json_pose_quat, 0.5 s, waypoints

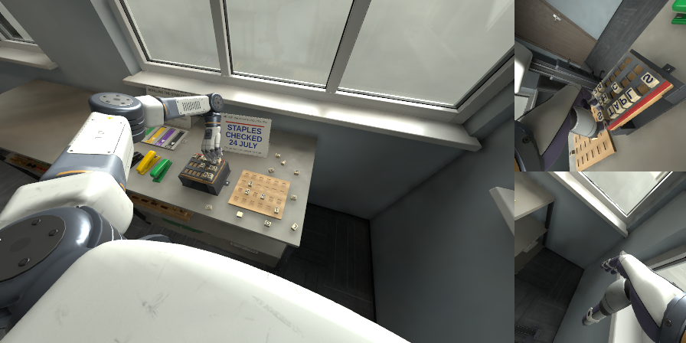R 346 -471 305, 0 0 -100, 100 0 0, 96, tips 15 -12 123, 21 106 124, 4 106 125, -13 107 122, -28 104 102. L 507 372 116, 1 -27 -96, 100 5 -1, 8, tips 15 -32 125, 15 -65 125, 7 -45 67, -10 -41 59, -22 -41 54. Base. Head 22 53. Camera 119 28 675, 56 23 -80, 38 -93 0
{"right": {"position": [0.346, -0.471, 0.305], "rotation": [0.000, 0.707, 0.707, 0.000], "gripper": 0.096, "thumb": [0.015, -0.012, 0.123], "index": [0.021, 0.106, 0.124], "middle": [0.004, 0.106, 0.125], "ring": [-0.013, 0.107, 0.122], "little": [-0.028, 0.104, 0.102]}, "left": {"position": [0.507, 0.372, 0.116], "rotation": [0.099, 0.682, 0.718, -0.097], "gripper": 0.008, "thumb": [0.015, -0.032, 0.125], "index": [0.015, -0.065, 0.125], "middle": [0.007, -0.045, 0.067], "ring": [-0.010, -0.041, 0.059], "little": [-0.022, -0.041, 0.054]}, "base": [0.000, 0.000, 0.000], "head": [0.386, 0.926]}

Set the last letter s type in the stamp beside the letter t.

{"right": {"position": [0.346, -0.471, 0.304]}, "left": {"position": [0.507, 0.372, 0.104], "rotation": [0.098, 0.682, 0.718, -0.096], "gripper": 0.000, "thumb": [0.016, -0.037, 0.123], "index": [0.016, -0.058, 0.124], "middle": [0.007, -0.045, 0.066], "ring": [-0.010, -0.042, 0.059], "little": [-0.021, -0.040, 0.054]}}
